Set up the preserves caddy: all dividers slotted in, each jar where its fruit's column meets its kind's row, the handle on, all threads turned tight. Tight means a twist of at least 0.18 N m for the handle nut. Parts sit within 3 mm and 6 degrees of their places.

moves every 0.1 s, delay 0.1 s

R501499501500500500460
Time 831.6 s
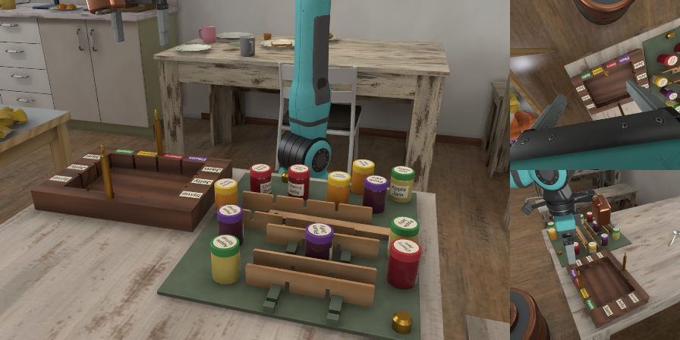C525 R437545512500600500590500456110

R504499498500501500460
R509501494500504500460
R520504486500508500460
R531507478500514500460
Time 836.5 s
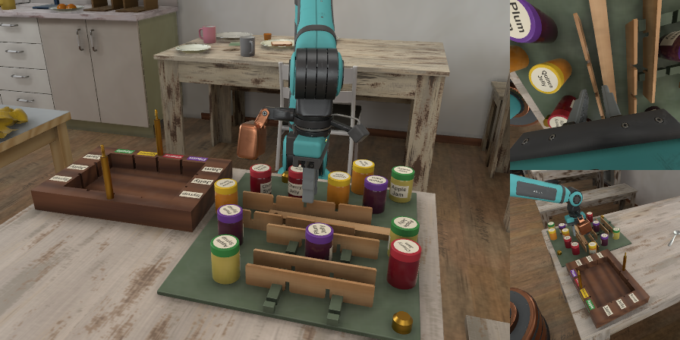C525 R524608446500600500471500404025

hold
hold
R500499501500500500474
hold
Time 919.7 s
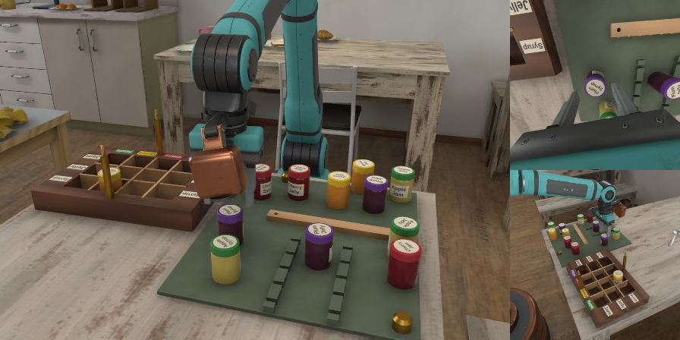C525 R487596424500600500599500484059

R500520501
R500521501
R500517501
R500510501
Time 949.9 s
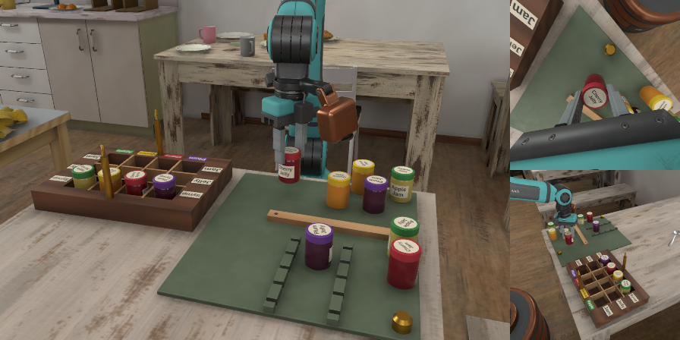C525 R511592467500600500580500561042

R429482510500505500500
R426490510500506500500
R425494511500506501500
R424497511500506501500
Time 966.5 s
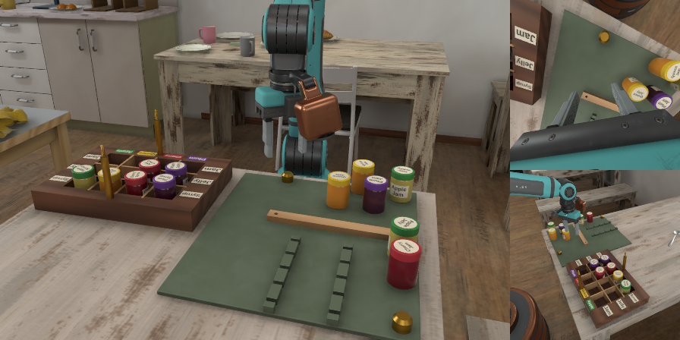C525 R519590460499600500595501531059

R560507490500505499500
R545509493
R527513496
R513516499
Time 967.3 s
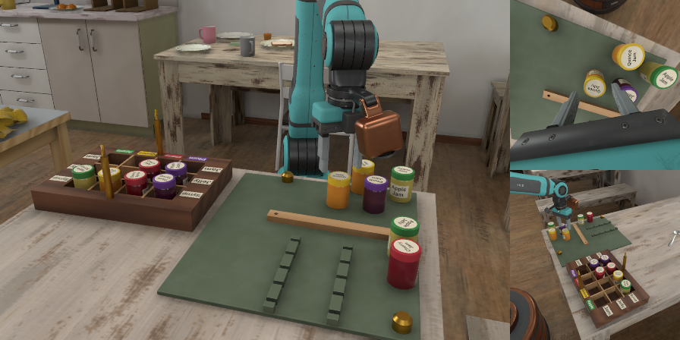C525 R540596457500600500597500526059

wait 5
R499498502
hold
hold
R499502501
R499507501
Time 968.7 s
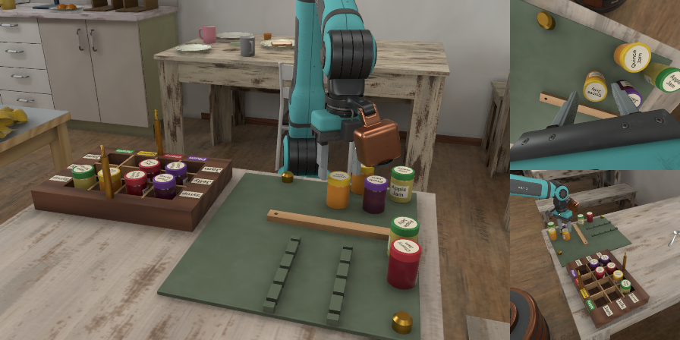C525 R539602457500600500597500526059

R500510501
hold
hold
R499499501500500500480
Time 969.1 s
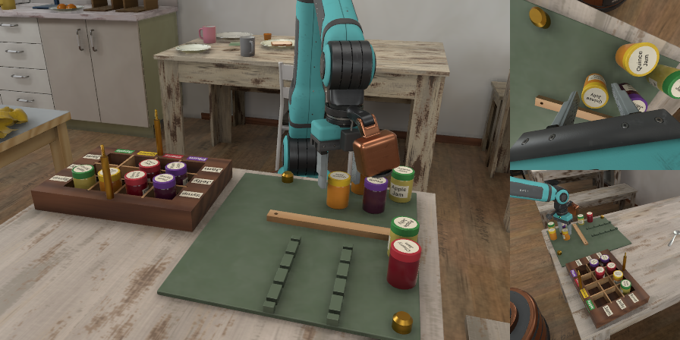C525 R539605457500600500597500526059

hold
hold
R500499501
hold
R500499501500500500496
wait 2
R500492501
R499483501499501500500
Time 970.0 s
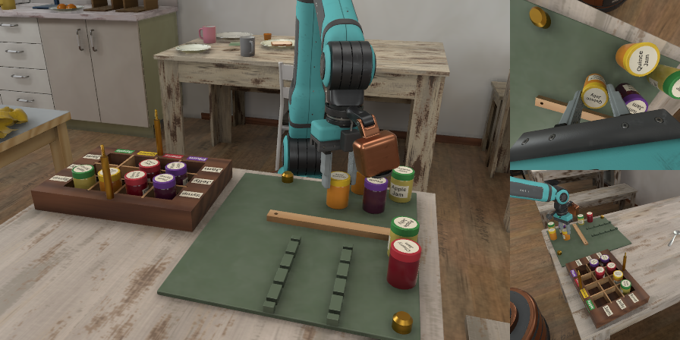C525 R539605457500600500597500526043

R494467502499502500500
R486454504499505500500
R472447507500509500500
R458449510500513500500
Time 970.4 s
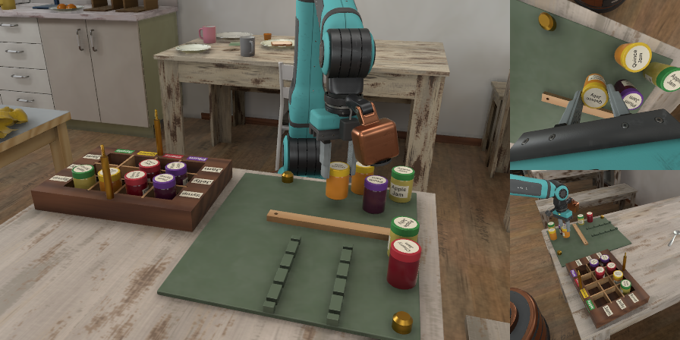C525 R537596457500600500597500523043

R445458513500517500500
R436469515500521501500
R430481516500523501500
R427489516500524501500
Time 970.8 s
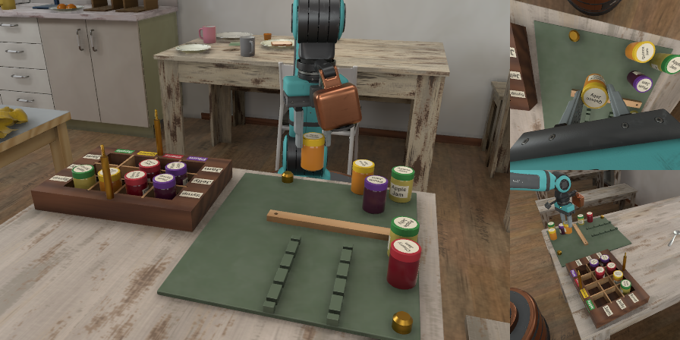C525 R521583461500600500600500505043

R426495516500524501500
R426497517500524501500
R425499517501524501500
R425499517501524500500
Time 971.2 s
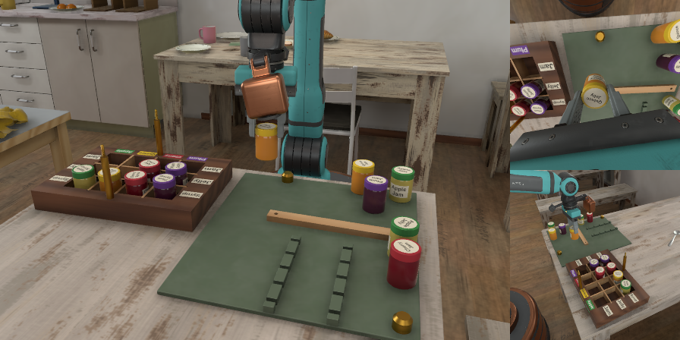C525 R498581465500600499598500479043

R425500517500524500500
R425500517500524501500
R425499517500524501500
R425499516500524501500
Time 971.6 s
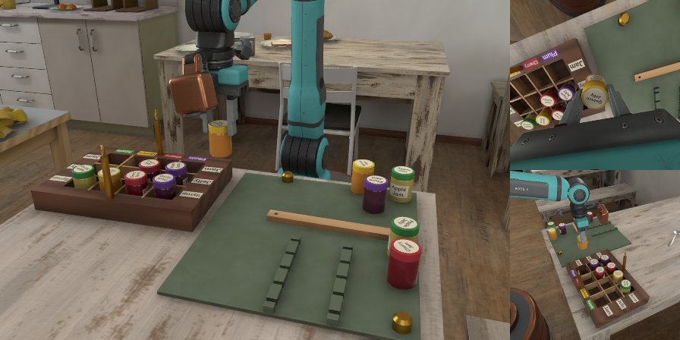C525 R475581470501600500589499455043

R425500516500524501500
R425500516500524501500
R425500517501524501500
R427501516501524501500
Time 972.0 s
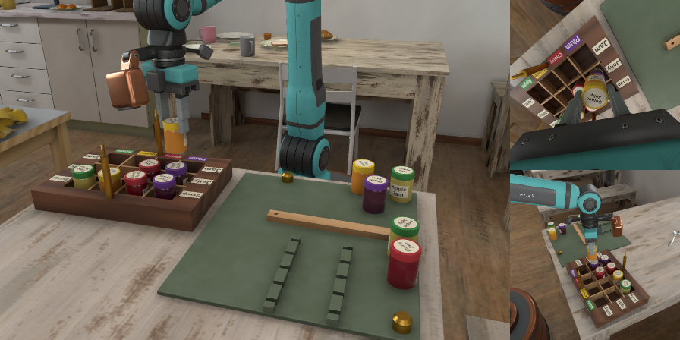C525 R452581474501600499575499433043

R434504515501521501500
R444510512500518501500
R462520509500512501500
R478528505500507501500
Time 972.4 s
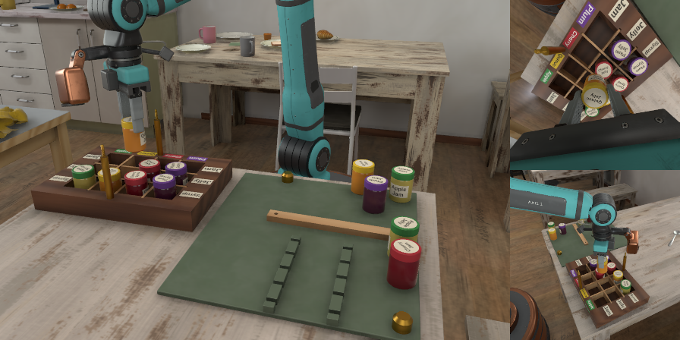C525 R432583478500600500558500418043

R491530502
R497527501
R500518500
hold
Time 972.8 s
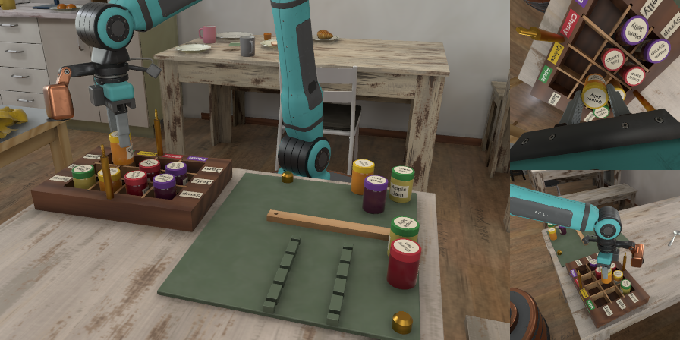C525 R428592479500600500554500416043

hold
hold
hold
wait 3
R502498500
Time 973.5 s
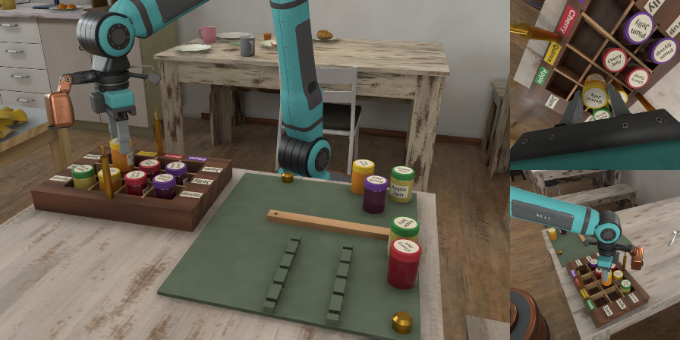C525 R428594479500600500554500416043

hold
hold
R502503500
R502509500
R502520500
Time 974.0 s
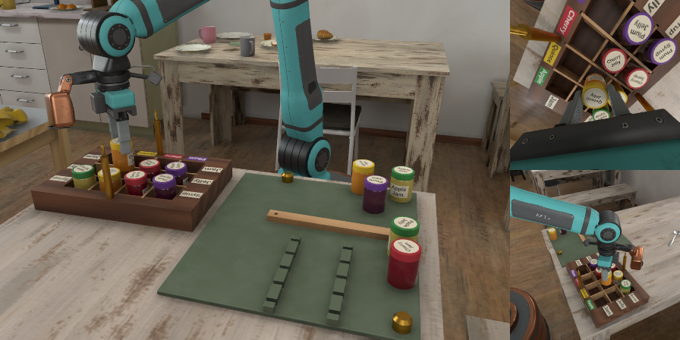C525 R428595479500600500554500416043

R501527500
R501527500
R501522501
R501514501
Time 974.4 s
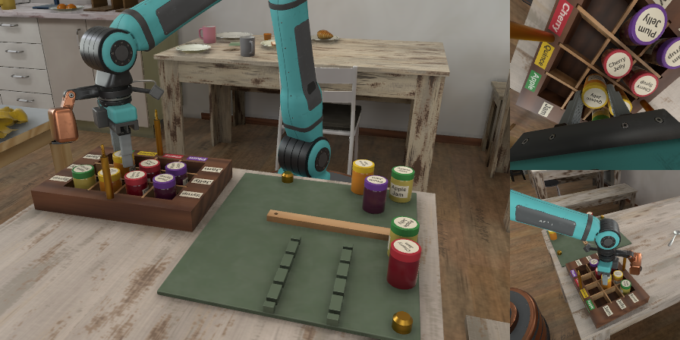C525 R428603479500600500554500416043

R501507501500501500511
R501503500
hold
hold
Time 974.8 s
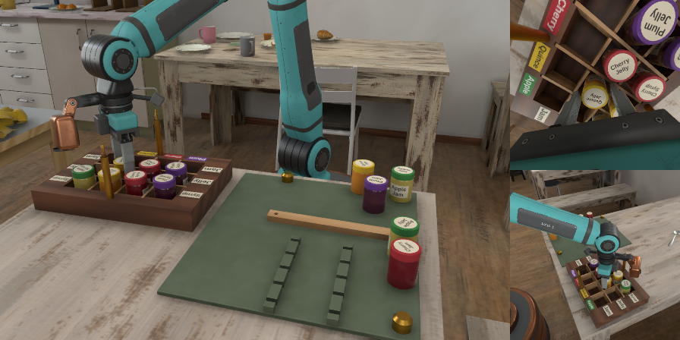C525 R428605479500600500554500416054

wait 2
R501492501
R501483501
R501470501
R503461500500500500506
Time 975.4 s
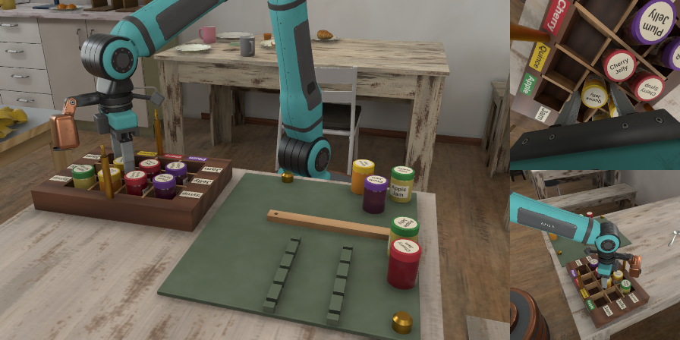C525 R428603479500600500554500416054

R512461499
R525467499
R544477498
R559487497
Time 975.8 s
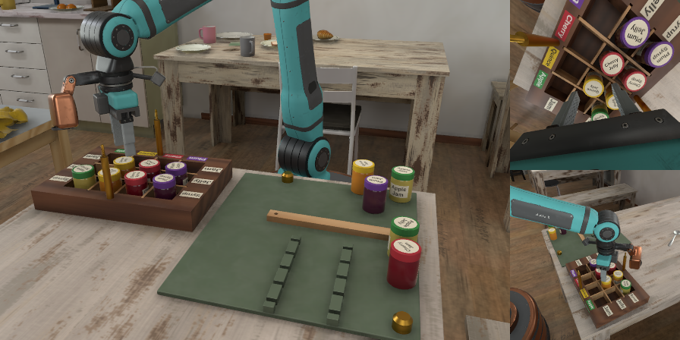C525 R432592478500600500554500416060

R570494496
R575497496
R576498496
R577499496
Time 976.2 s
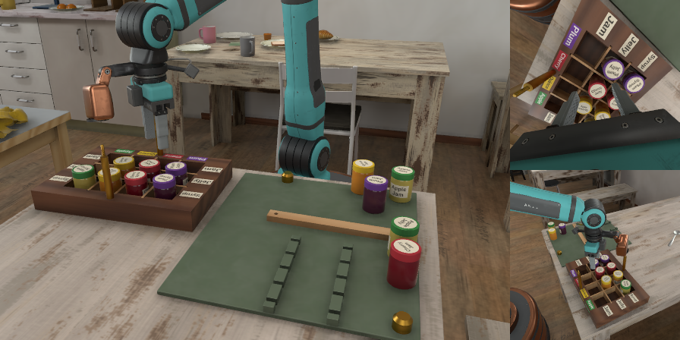C525 R453590477500600500554501416060

R577499496
R577499495
R577499495
R577499496
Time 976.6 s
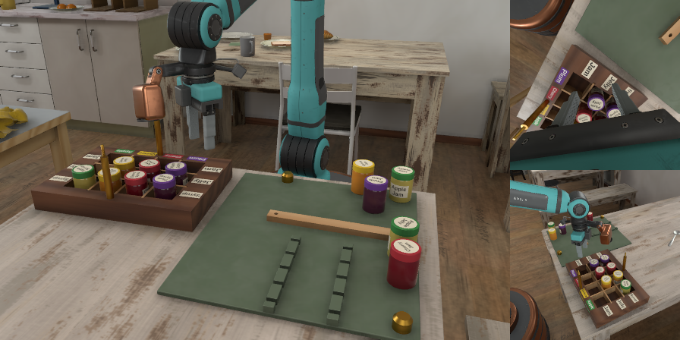C525 R477590476499600500554501416060

R577499496
R577499496
R577499496
R576499496
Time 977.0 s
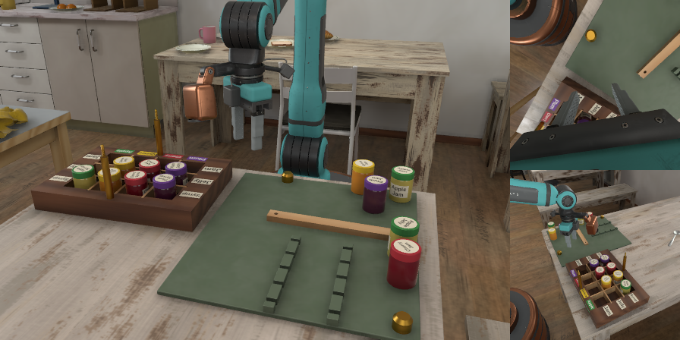C525 R500590474499600500554501416060

R577499496
R577500496
R577500495
R576500495
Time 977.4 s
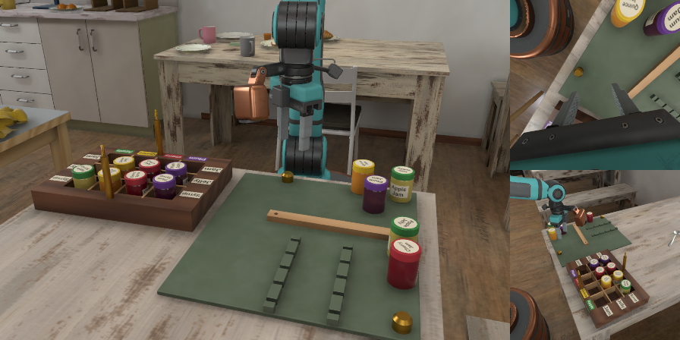C525 R524590473499600500554501416060

R574501496
R571503496
R558507497
R543510498
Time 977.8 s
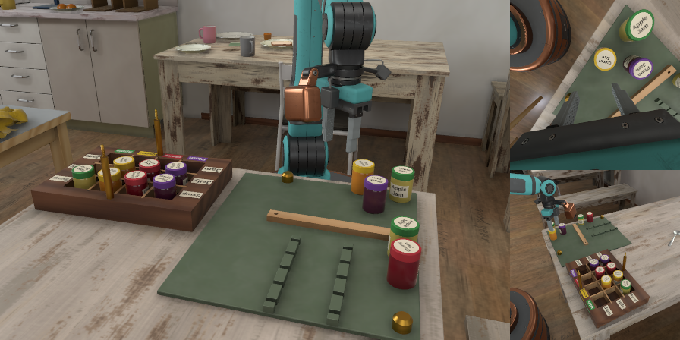C525 R544590472499600500554501416060

R525514499
R512515500
R504512500
hold
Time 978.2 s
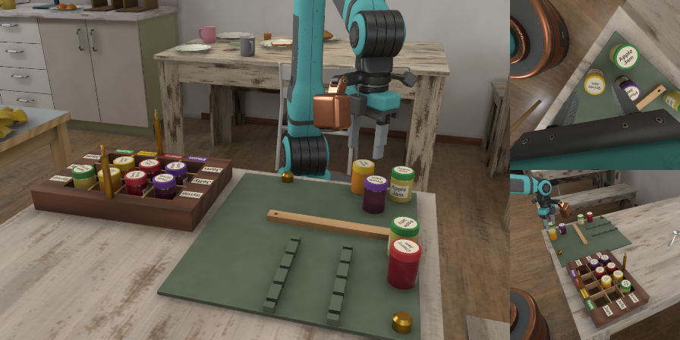C525 R555595471500600500554501416060

hold
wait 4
R499499502
hold
hold
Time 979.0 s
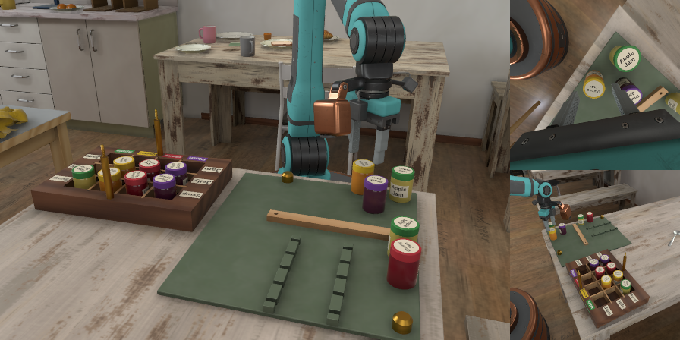C525 R555596471500600500554500416060

R498502501
R498507501
R498515502499499500500
R499520502
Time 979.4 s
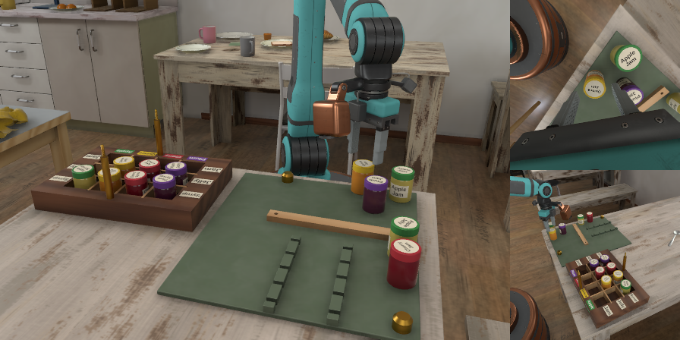C525 R554598471500600500554500416060

R499520502
R499517501500500500500
hold
R500505501
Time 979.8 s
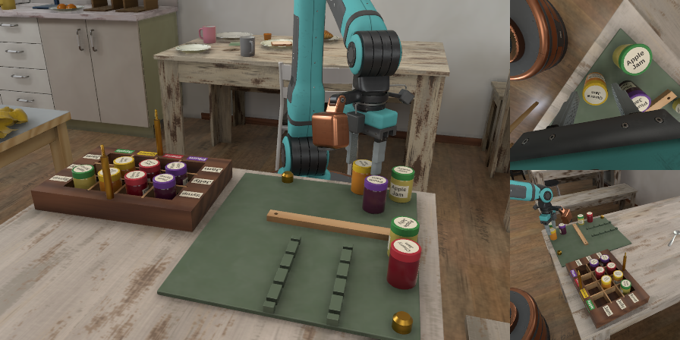C525 R554604472500600500554500416060

hold
R500500501500500500480
hold
hold
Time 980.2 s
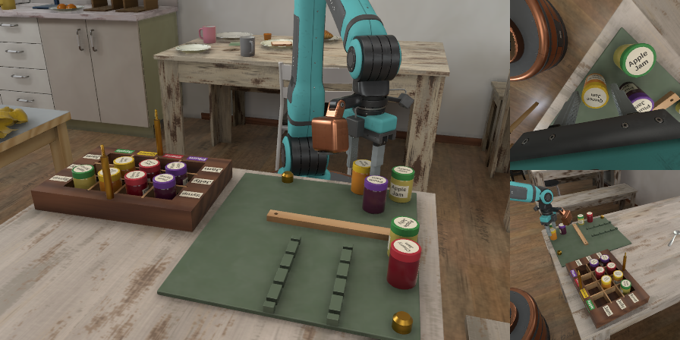C525 R554605472500600500554500416043

hold
hold
R500499501500500500496
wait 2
R499492501
R498483501
R492468502
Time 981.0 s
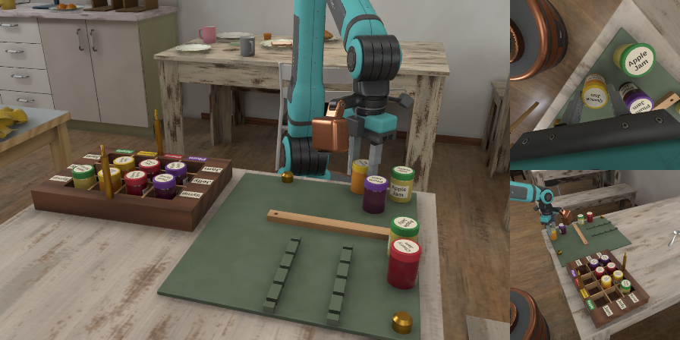C525 R554603472500600500554500416043

R483457503
R467453505
R452456507
R439466509
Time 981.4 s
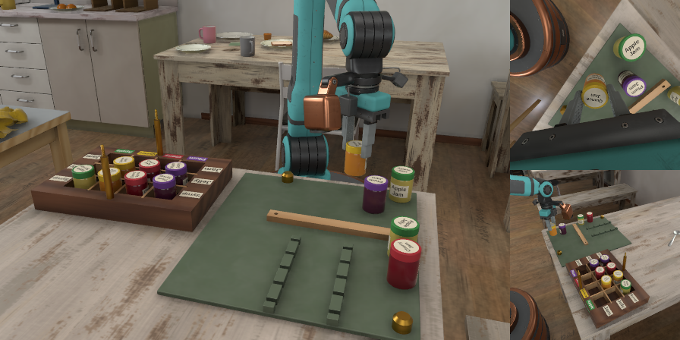C525 R546591472500600500554500416043

R431476509
R427486509
R424492510
R424497510
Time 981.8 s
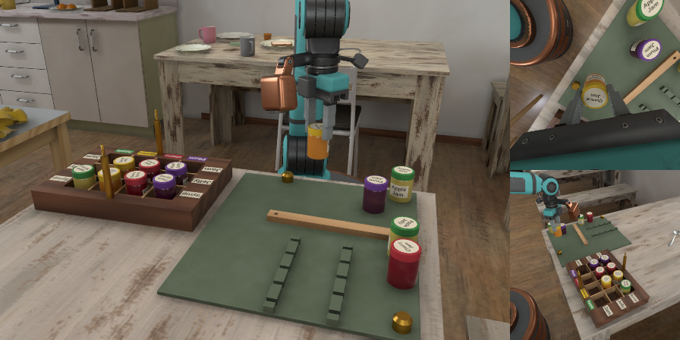C525 R525585475501600500554500416043

R423498510
R423499510
R423499510
R423499511
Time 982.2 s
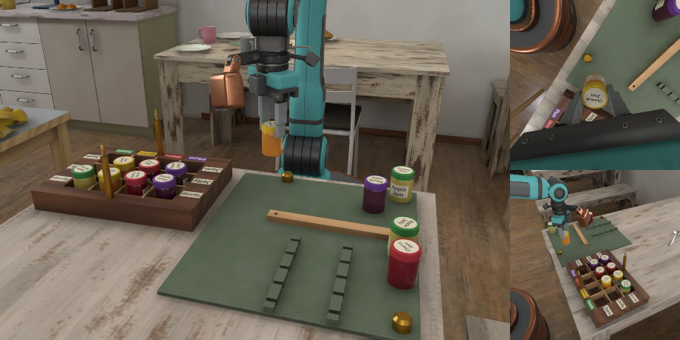C525 R501585477501600500554500416043

R423499511
R424500512
R424500514
R424499516
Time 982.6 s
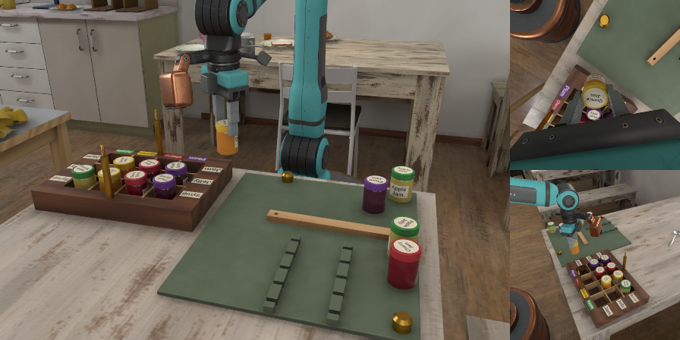C525 R478585480501600500554500416043

R425499518
R425500520
R426500522
R428503524
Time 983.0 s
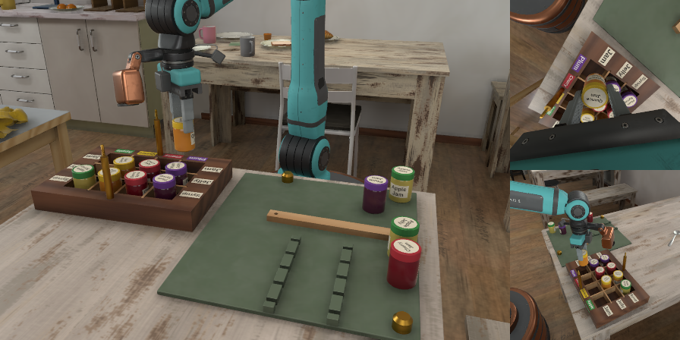C525 R455585486501600500554500416043

R431506525
R442513522
R455519517
R473522510
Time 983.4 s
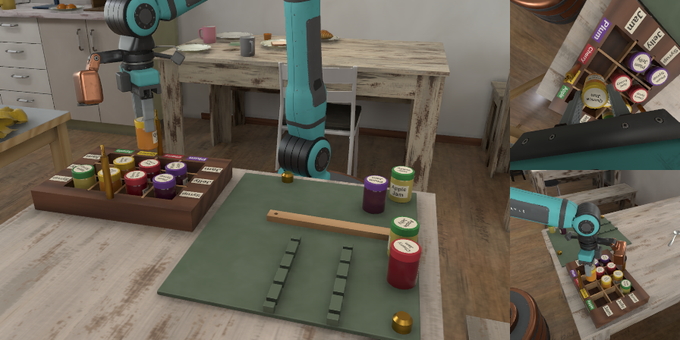C525 R435588492500600500554500416043

R487521505
R496515502
hold
hold
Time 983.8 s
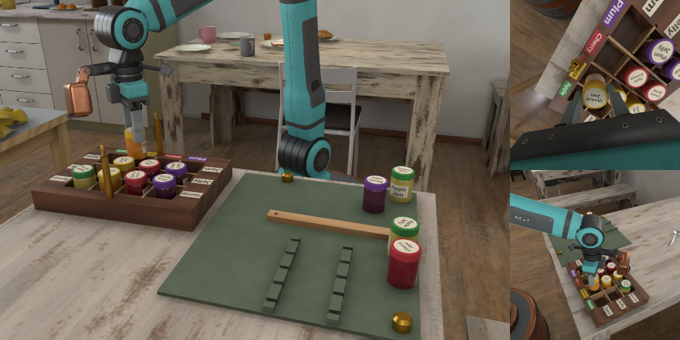C525 R432594493500600500554500416043

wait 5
R502498500
hold
hold
hold
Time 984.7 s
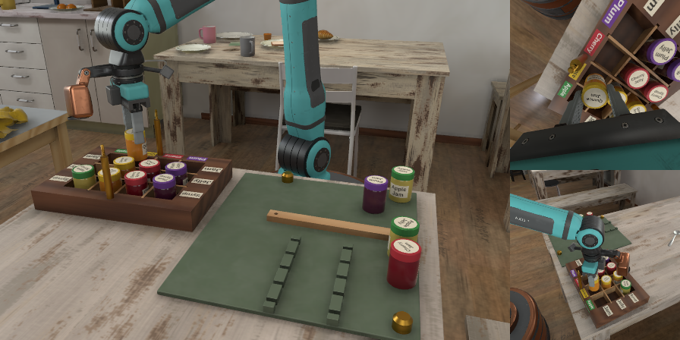C525 R432594493500600500554500416043

hold
R501503500
R501509500
R501519500
R501527500
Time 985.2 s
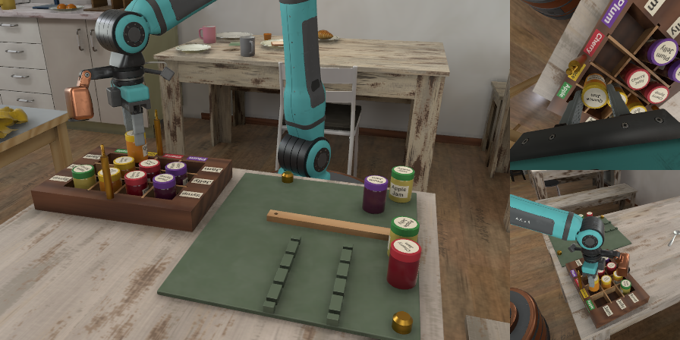C525 R432596493500600500554500416043

R502527500
R502522500
R501513500
R501507501499500500511
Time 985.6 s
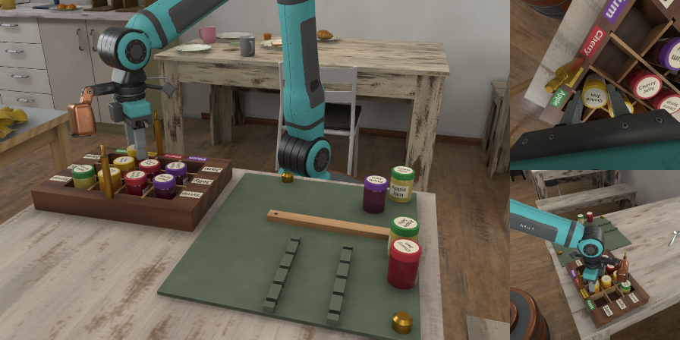C525 R432604493500600500554500416043

R501503501
hold
hold
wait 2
R501491500
